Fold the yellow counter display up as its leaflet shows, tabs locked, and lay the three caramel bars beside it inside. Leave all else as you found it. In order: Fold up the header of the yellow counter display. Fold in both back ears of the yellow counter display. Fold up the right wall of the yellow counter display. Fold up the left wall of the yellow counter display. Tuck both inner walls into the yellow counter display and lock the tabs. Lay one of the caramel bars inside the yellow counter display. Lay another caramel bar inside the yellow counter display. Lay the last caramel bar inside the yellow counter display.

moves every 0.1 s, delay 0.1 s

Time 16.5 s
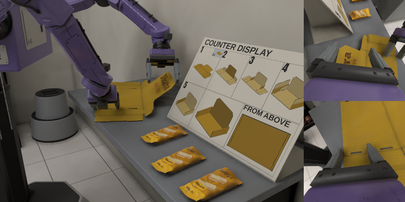C520 R456593483498568574600497506071e430488402 L509571490502568427400497495094e445494569

L527538501499501504500
L516547501
L507546500
L502534500
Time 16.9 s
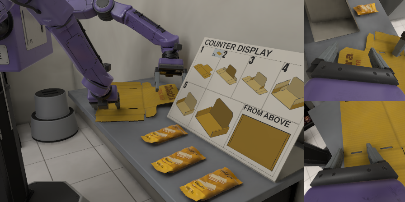C520 R456593483498567574600497505072e429488402 L516582490498568427400493496094e448508563

hold
hold
hold
hold
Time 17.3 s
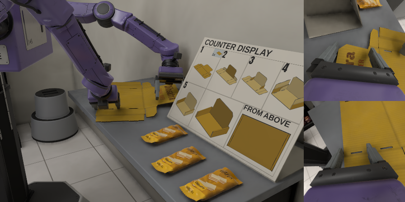C520 R456593483498567574600497505071e430488402 L516589490499568427400493496094e448515561

hold
hold
L502502500
L503502500
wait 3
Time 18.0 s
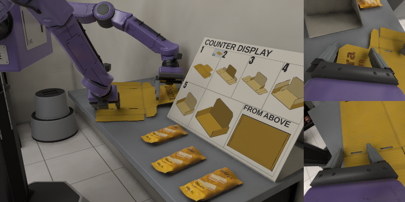C520 R456593483498567574600497505071e430488402 L517589490499568427400493496094e448516561

L498501501500499500500
L493497502
L486480502500498500500
L481461501500499501494
